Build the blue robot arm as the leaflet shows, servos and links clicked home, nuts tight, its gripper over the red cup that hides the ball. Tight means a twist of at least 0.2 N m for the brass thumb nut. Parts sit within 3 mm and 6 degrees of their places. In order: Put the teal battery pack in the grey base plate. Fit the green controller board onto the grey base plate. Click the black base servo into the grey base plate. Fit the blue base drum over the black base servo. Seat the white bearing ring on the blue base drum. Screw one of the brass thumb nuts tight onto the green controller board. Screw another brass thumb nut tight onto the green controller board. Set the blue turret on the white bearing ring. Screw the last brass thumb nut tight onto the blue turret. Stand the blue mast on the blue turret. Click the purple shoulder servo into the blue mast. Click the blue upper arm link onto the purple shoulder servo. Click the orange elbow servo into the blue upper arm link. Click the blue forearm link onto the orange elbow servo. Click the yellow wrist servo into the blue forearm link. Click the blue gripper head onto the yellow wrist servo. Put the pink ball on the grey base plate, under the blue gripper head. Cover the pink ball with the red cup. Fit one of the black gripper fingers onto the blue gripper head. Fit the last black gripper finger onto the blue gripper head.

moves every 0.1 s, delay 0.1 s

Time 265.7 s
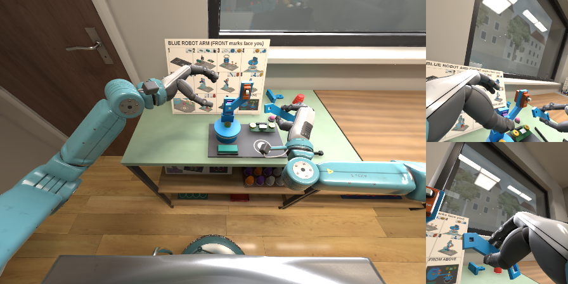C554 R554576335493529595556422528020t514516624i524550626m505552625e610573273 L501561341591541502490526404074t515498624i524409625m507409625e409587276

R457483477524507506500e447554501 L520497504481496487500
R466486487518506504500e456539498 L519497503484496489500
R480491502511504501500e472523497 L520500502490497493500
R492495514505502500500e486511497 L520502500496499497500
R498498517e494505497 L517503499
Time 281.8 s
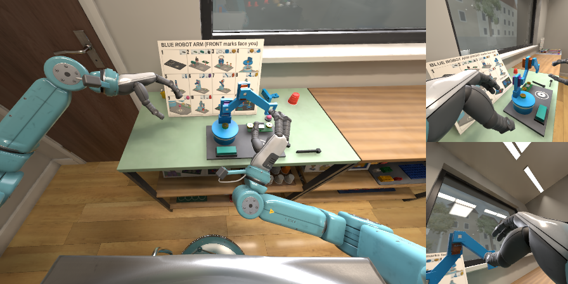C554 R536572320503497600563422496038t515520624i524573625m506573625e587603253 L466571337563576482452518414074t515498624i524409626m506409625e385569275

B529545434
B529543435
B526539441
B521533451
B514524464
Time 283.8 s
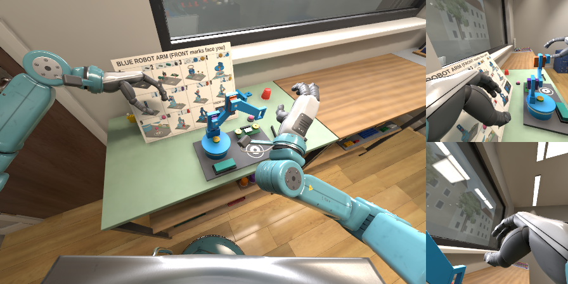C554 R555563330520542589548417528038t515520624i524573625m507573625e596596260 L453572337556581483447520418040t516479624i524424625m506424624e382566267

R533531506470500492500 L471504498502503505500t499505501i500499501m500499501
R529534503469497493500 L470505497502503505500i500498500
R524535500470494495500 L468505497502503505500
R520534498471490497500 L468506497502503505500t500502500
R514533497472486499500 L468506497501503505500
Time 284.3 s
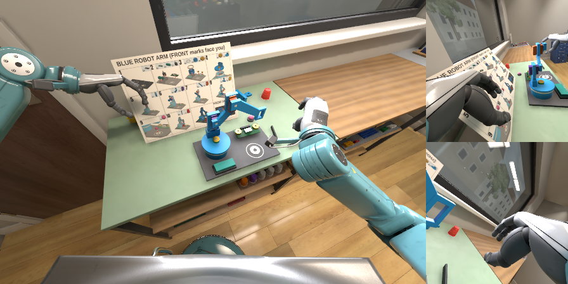C554 R570581330522579557534439572038t515520624i524573625m507573625e609590253 L437574336548586484441518421046t515484625i524423625m506423625e378563262

R509530497473483501500 L468505498501502506500
R502528497475480503500 L469503500502502506500
R497524498478477505500e524474490 L469503502502503506500
R493519499482475507500e522474491 L471502504502504507500
R489513500486474509500 L473503506502504507500
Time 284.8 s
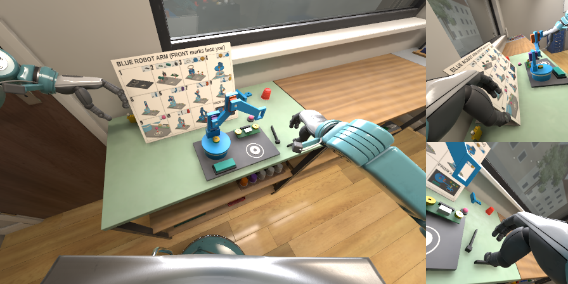C554 R570596328502597523503477597038t515520624i524573625m507573625e621578248 L420577336538591485435514425046t515484625i524422625m506423625e376560260

R485507500490472511500 L476504511503504508500
R483500501494471513500 L478505515503504508500
R483490502499472515500 L482507519504505509500
R483481502503473516500 L485509523506506509500
R484471501509475517500 L489514528507507509500
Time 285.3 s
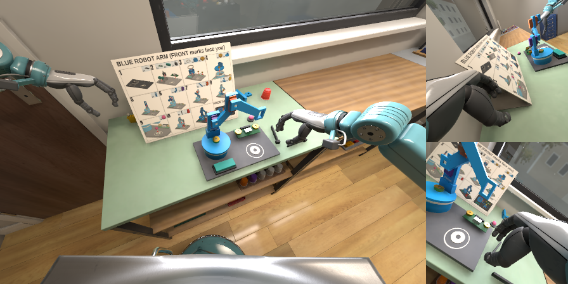C554 R560593328473596509459480589038t515520624i524573625m507573625e627570246 L408580344523597489427509432046t515484625i524422625m506423625e380558269

R486461499514477517500 L493519532507508509500
R490452496518481517500e500504493 L498524534507508509500
R495445494521484517500e496512492 L500526535508508509500
R499442490524487516500e492519492 L501525530507507508500
R503444488525489516500 L502522524506506506500
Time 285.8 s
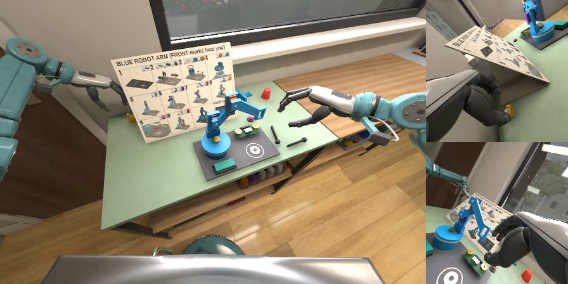C554 R555566326442577525445440558038t515520624i524573625m507573625e626572242 L406592362508600499417506444046t515484625i524422625m506423625e393556283

R507460485525492515500 L502522515504504504500
R510481485524495513500 L501522508
R508507487518498510500 L500518503501500501500
R505524491511499506500 L500513501501500501500
R502522496505499503500 L500507500
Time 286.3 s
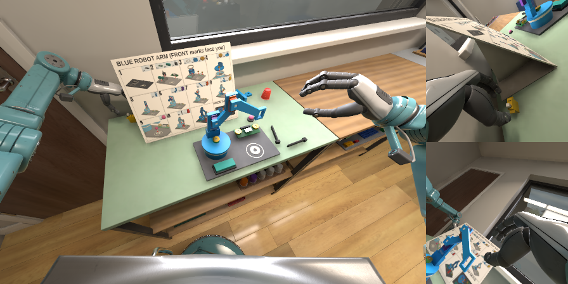C554 R559559320426551544456414526038t515520624i524573625m507573625e613592235 L406602366504600502415504448046t515484625i524422625m506423625e398558287

hold
R500502500 L500500500
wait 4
R499501500
hold
hold
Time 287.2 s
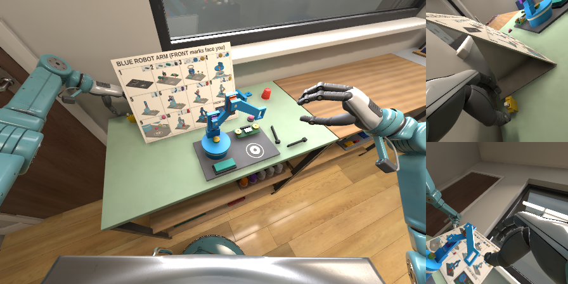C554 R559562320425550544457413525038t515520624i524573625m507573625e611594234 L406602366504600502415504448046t515484625i524422625m506423625e397558287

hold
L506489503500497500500
L510481506500494500500
L508485505500495500500
hold
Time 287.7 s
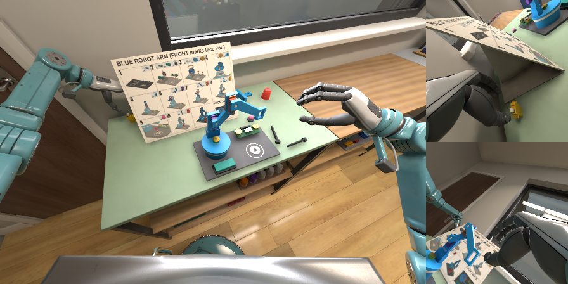C554 R559562320425550544457413525038t515520624i524573625m507573625e611594234 L409597368503600503418504443046t515484625i524422625m506423625e397557287

hold
hold
B500499501
B501494509
B502486524
L501499500 B504476540
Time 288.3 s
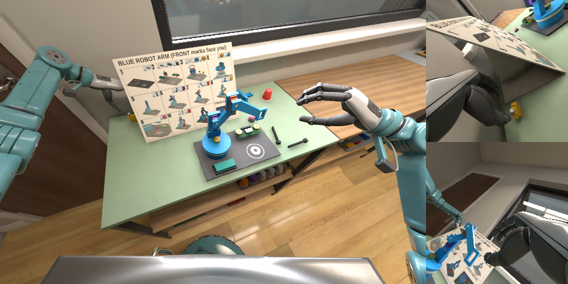C554 R559561320425550544457413525038t515520624i524573625m507573625e611594234 L409597368504600502418504443046t515484625i524422625m506423625e397557287

B506468553
B507463562
B507461566
B507461565
B507464559
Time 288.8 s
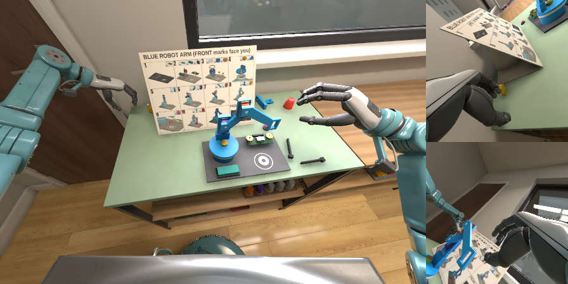C554 R559562320425550544457413525038t515520624i524573625m507573625e611594234 L409597368503600503418504443046t515484625i524422625m506423625e397557286

B506470550
B504479537
B502488521
hold
hold
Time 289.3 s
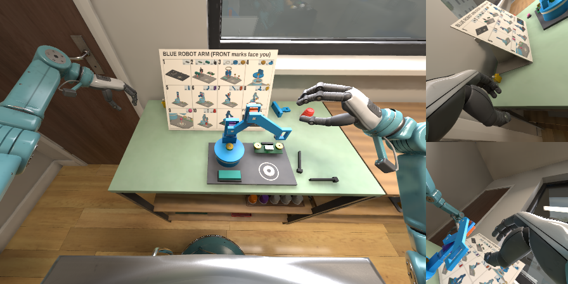C554 R559562320425550544457413525038t515520624i524573625m507573625e611594234 L409597368504600503418504443046t515484625i524422625m506423625e397557286

hold
hold
L500500500
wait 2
L511492506500493500500
L523486513501486500500
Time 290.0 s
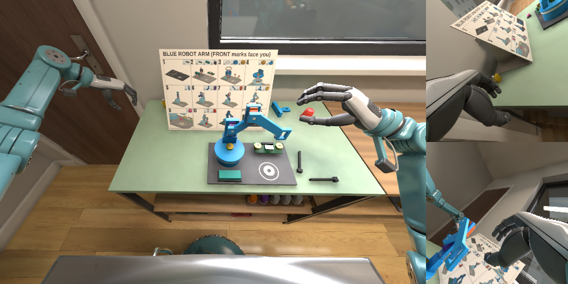C554 R559562320425550544457413525038t515520624i524573625m507573625e611594234 L409597368503600502419504442046t515484625i524422625m506423625e397558286

L532487519501482501500
L536492523500479501500
L542497529500476500500
L544502532500474500500
L543506531500475500500
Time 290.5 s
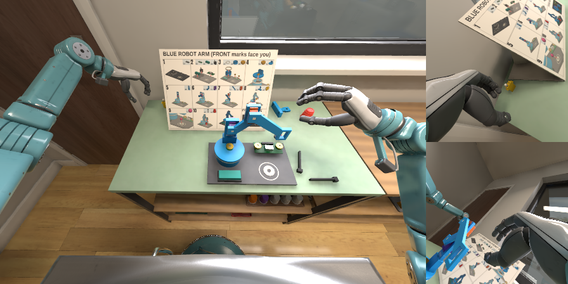C554 R559562320425550544457413525038t515520624i524573625m507573625e611594234 L428592380501600503446504416046t515484625i524422625m506423625e406559292

L538510528501478499500
L525517518501485499500
L511522509501493500500
L502520503501497500500
L500514500
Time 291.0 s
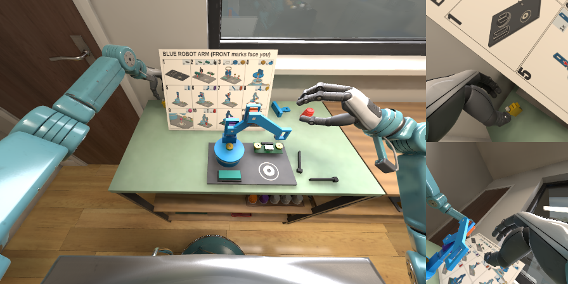C554 R559562320425550544457413525038t515520624i524573625m507573625e611594234 L441600390501600504471504404046t515484625i524422625m506423625e417560296

L500507499500500500500
L500502500
hold
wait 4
L499500501
hold
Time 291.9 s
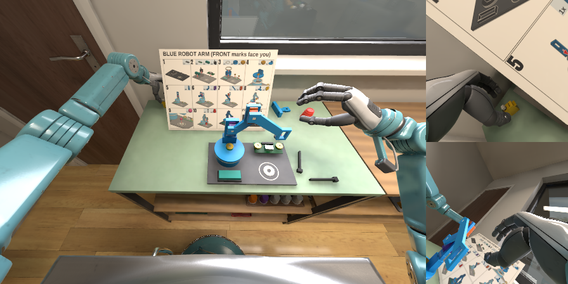C554 R559562320425550544457413525038t515520624i524573625m507573625e611594234 L441602390501600504471504404046t515484625i524422625m506423625e417561296

L500499500
hold
L500500500
L500503500t500494500i500505500m500505500
L501507500500499500500
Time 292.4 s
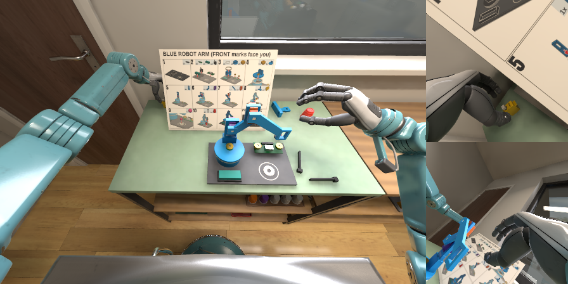C554 R559562320425550544457413525038t515520624i524573625m507573625e611594234 L441602390501600504471504404046t515484625i524423625m506423625e417561296

L501511500500498500500t500494500i500505500m500505500
L500512500t500495500i500504500m500505500
L500512499t500495500i500504500m500505500
L500509500t500495500i500504500m500505500
L500505500t500495500i500504500m500505500
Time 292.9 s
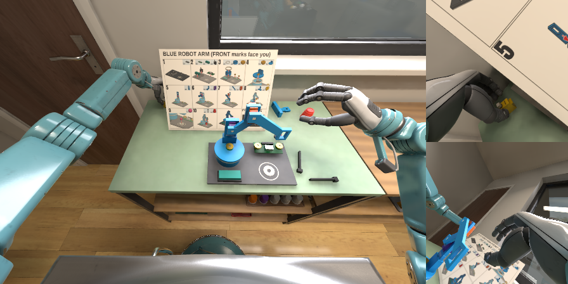C554 R559562320425550544457413525038t515520624i524573625m507573625e611594234 L442608390501600504473504404029t515475625i524430625m506432625e418563295

Lt500495500i500504500m500505500
Lt500495500i500504500m500505500
Lt500495500i500504500m500505500
Lt500495500i500504500m500505500
Lt500494500i500505500m500506500
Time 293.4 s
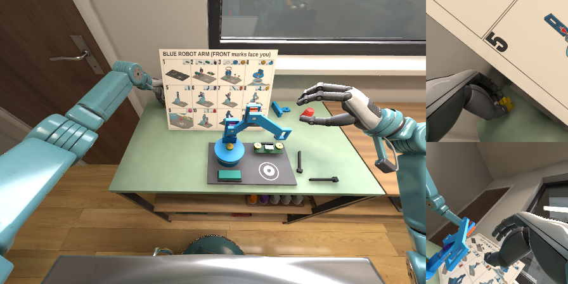C554 R559562320425550544457413525038t515520624i524573625m507573625e611594234 L441608390501600504473504404014t515468625i524437625m506440626e418564295

Lt500499499i500505500m500501499
Li500505500m500500499
Lt500490497i500502499m500505498
Lt501481495i499504498m500509497
Lt503475491i498507496m499512495
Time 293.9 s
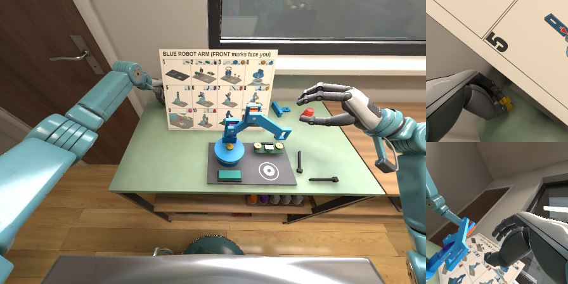C554 R559562320425550544457413525038t515520624i524573625m507573625e611594234 L441608390501600504473504404010t515466624i524440625m506442626e418564295

L500498500t502477492i498509497
L500493500t502479492i498510497
L500485500
L500477500i499510496
L499470498501501501500
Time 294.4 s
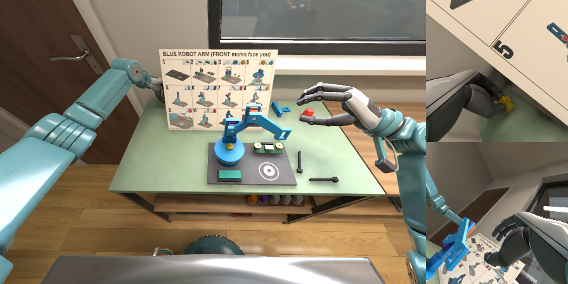C554 R559562320425550544457413525038t515520624i524573625m507573625e611594234 L441604390501600504473504404008t516464624i523440625m506442626e417562296

L497464494503503503500e483490496
L493460488507506506500e472493491
L490458480511510509500e465496485
L490459474513512511500
L493459471514512513500
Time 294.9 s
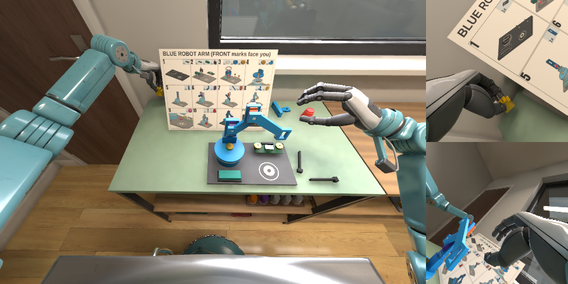C554 R559562320425550544457413525038t515520624i524573625m507573625e611594234 L438584384491598517462513408008t516464625i524440625m506441626e402559290

L501466469514511514500
L510474468514511513500
L521481468513510512500
L530484470511508512500
L535485474509507510500
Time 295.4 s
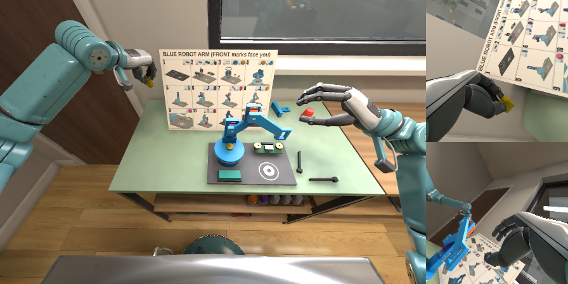C554 R559562320425550544457413525038t515520624i524573625m507573625e611594234 L442569369475586545441523422008t516464625i524440625m506441626e392559282

L536484478508506508500
L533484481507505507500
L529483485507504506500
L526483487507504505500
L522484488507504504500
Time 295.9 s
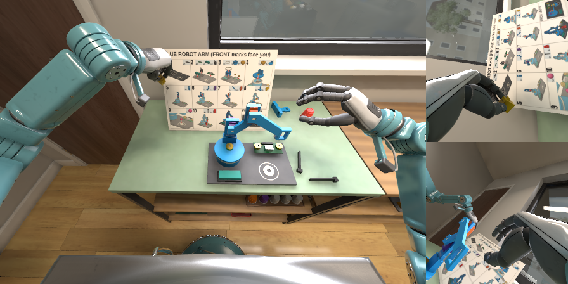C554 R559562320425550544457413525038t515520624i524573625m507573625e611594234 L459559359469574559431525432008t516464625i524440625m506441626e398558287

L516486490507503504500
L512489491506503503500
L509493493505503502500
L506498495503502501500
L503502497502501501500
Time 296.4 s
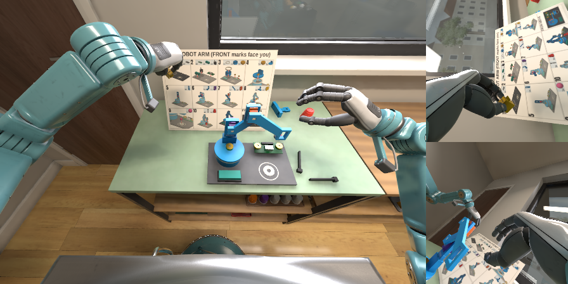C554 R559562320425550544457413525038t515520624i524573625m507573625e611594234 L466553355468565569426528439008t516464625i524440625m506441626e400557289

Le498498500
hold
hold
hold
B497498500
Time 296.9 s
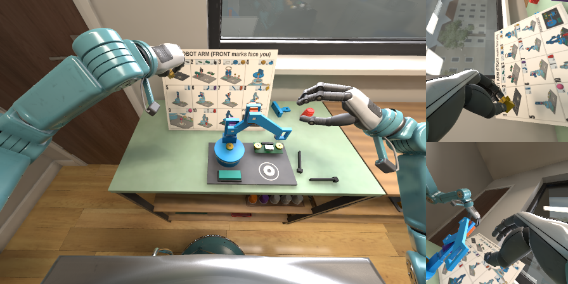C554 R559561320425550544457413525038t515520624i524573625m507573625e611594234 L467554354468564570425528440008t516464625i524440625m506441626e400557289

B490492500
B479483500
B468474499
B461467499
B457463499
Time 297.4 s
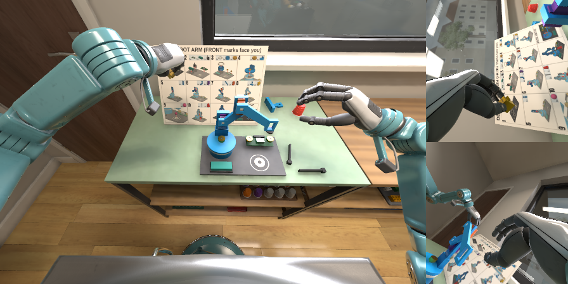C554 R559561320425550544457413525038t515520624i524573625m507573625e611594234 L467554354468564570425528440008t516464625i524440625m506441626e400557289

B455462500
B457464500
B462469500
B470475499
B479483500
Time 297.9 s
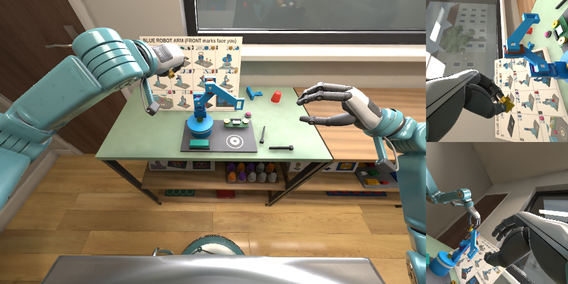C554 R559561320425550544457413525038t515520624i524573625m507573625e611594234 L467553354468564570425528440008t516464625i524440625m506441626e400557289

B490492500
hold
hold
hold
hold
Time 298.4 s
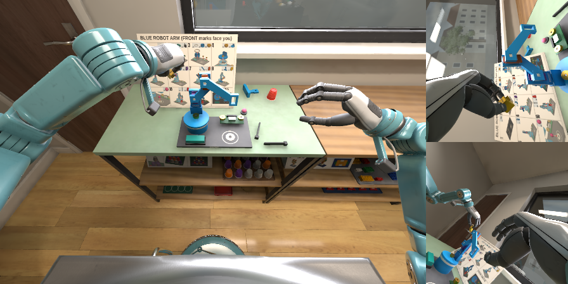C554 R559561320425550544457413525038t515520624i524573625m507573625e611594234 L467554354468565570425528440008t516464625i524440625m506441626e400557289

hold
hold
R497497503497500500500t500495500i500504500m500505500 L501493498501500501500
R494493508493500500500t500490500i500510500m500511500 L503487496502501502500
R487490516486499499500t500490500i500510500 L506493492504502505500
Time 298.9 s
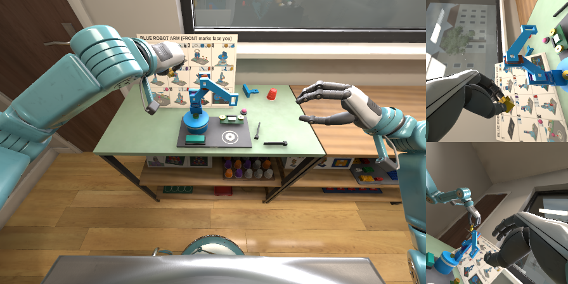C554 R557560321425552541457415529047t515516624i524578625m507578625e613592236 L467551354468563571425528441008t516464625i524440625m506441626e400555290

R480490524479499497500 L508506488506502507500
R474490529474500494500 L513521482509503509500
R471490531472501491500e508460555 L517532478510505510500
R470491530472503487500e493466561 L523535474511507510500
R468491528473506484500 L527532472512508510500t501480493m500513494
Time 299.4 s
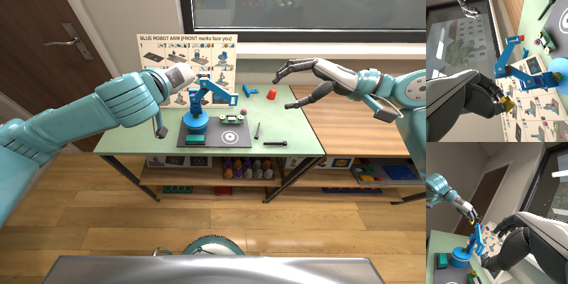C554 R544556334434574512447443563059t515510624i524584625m507584625e619573261 L475561344465545582416524451008t516464625i524440625m506441626e402563288

R470492524475509482500 L531525472513509509500
R472492521477511481500 L533518475512509509500
R473493518479513480500 L535512479512509509500e522512505
R474495515480515480500 L536508482511509509500e523507507
R476496513481516480500 L536504485511509510500e524504508
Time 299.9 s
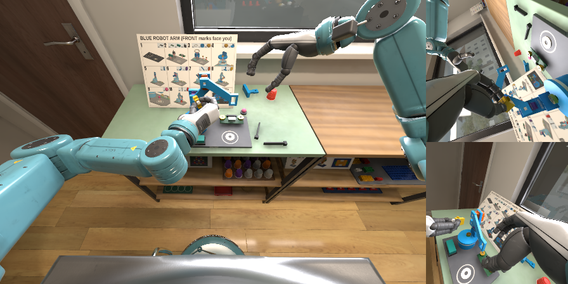C554 R531554344462592486452493587059t515509624i524584625m507584625e604553288 L493569332474520594406518470008t516465625i524441625m507442626e413572289

R477497512482516479500 L536502488511509510500e525502508
R477499511484517478500e454459527 L537504492510509510500e525501508
R478501509486517478500 L537508495510509510500t501478492i498509497m498512494e524501507
R480504508489517479500 L535515499509508510500e521501505
R481508506493515480500e455475509 L530519503508507508500e517502502
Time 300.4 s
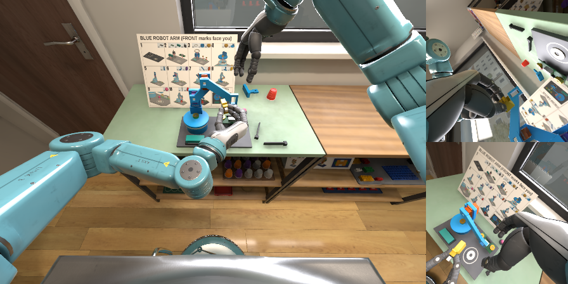C554 R520554349491594466486533593059t515509624i524584625m507584625e579533301 L513572329487498599401504487008t515465625i524440625m506442626e426573293

R487514501497510486500e475484504 L519518511505505505500e508501501
R494518496499505493500e496495500 L508514517e501499501
R499517495e506503499 L503507518500501501500
R500512496 L500502514
R500507497 L499500507
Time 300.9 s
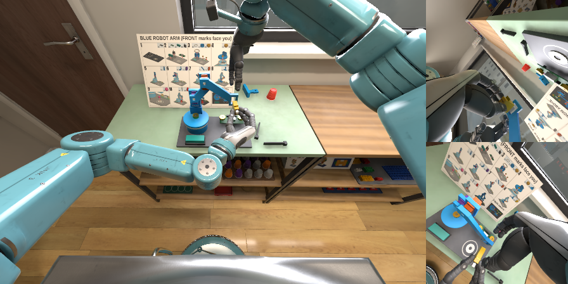C554 R517561347501593463500537593059t515509624i524584625m507584625e573530302 L519577336491492599400499491008t515465625i523440625m506442626e428573294

hold
hold
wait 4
R499500501
hold
L500500501
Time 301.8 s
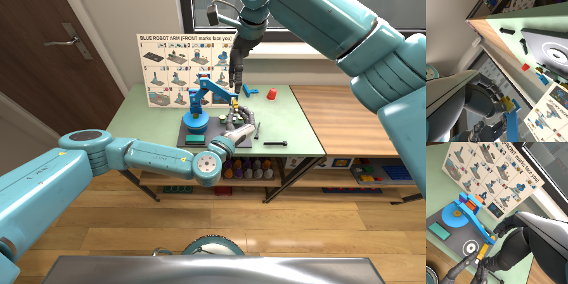C554 R517562347500593463500537593059t515509624i524584625m507584625e574531302 L518578336491493599400499491008t515465625i523440625m506442626e428572294

hold
hold
L500499501501499501500
L499499502501499503500
L499499502501499504500
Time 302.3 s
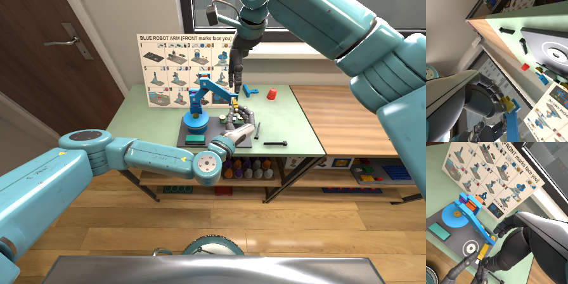C554 R517562347500593463500537593059t515509624i524584625m507584625e574531302 L518577337491492599400498490008t515465625i523440625m506442626e428572294

L499499502501499504500
L500499503
L500500504
L501501503
L502502501
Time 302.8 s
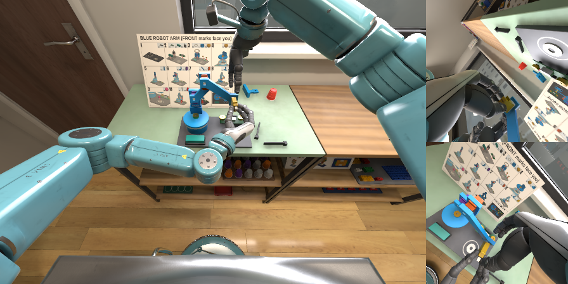C554 R517562347500593463500537593059t515509624i524584625m507584625e574531302 L518577338490491599401494489008t515465625i523440625m506442626e428571295

L501501501498503500500
L499499502497506500500
L497498503496507500500
L496498504496506500500
L497497504496505500500
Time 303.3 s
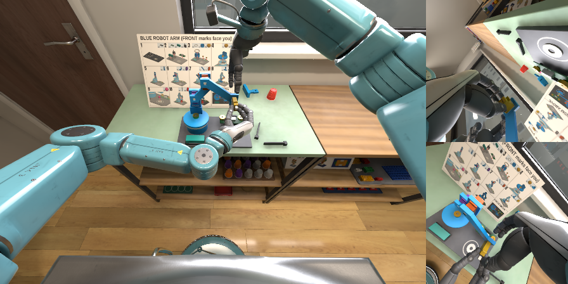C554 R517562347500593463500537593059t515509624i524584625m507584625e574531302 L518577339498495600400494497008t515465625i523440625m506442626e423568295

L498498503497504500500
L498499501
hold
hold
hold
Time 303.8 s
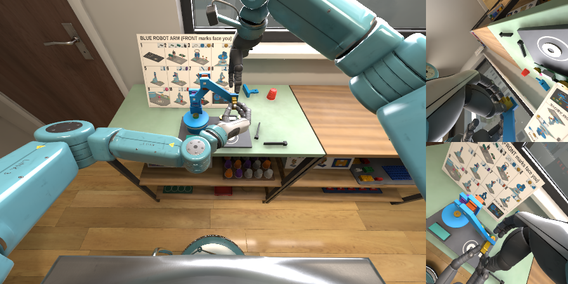C554 R517562347500593463500537593059t515509624i524584625m507584625e574531302 L517577340502498600400494502008t515465625i523440625m506442626e421566295

hold
R501502498 L500500504t502475490i498511496m500514493
R501506497 L500500507t503468485i498515494m499517491
R501508497 L500500508
R500509496 L500500508t503467484m500518490
R500507496 L500500507i497515494m504518490
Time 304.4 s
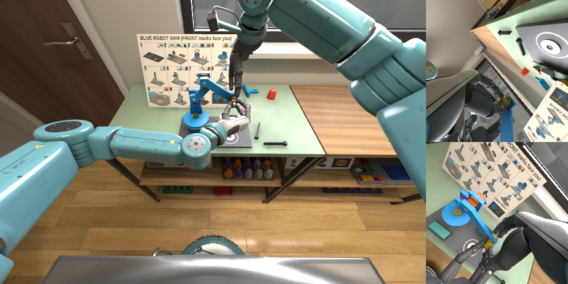C554 R517565346500593463500537593059t515509624i524584625m507584625e575533302 L517577343502498600400494502008t515464625i524441625m503443625e421566295

R500505496 L500500505m502517491
R500503496 L500500505m497516492
R500503495 L500500507
R500502495 L499500508e500494502
R500503493 L499500510
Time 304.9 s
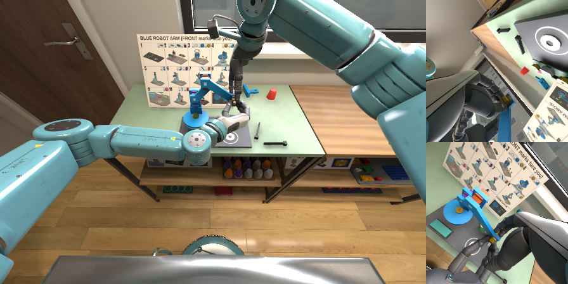C554 R518566344500593464500536593063t515509624i524588625m507588625e577534302 L518577345503498600400494502007t517465625i524442625m510443625e421565296

R499504492i500496500 L499500512
R499505491i500493500m500493500 L498500513
R499505491i500491501m500490500 L497500514t502466483
R499506491i499488501m500487500 L497500515
Ri499485501m499485500 L497499515
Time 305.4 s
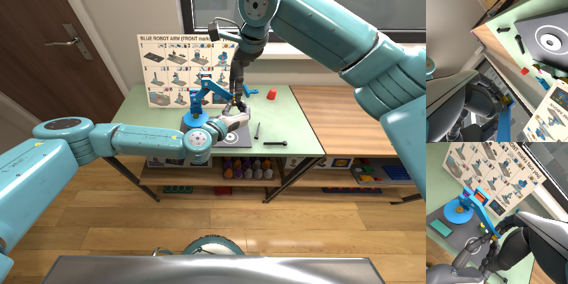C554 R518566343500594466501534594070t515509624i524594625m507594625e579535302 L518577346503499600400494503008t517465624i524442625m510442625e422565296

Ri499483501m499482500
R498505497i499481501m500480500 L497499512
R498504500i499480500m500479499 L497499508
R498504502i499481499m500480498 L497499504
R499502502i499483499m500482498 L497499502
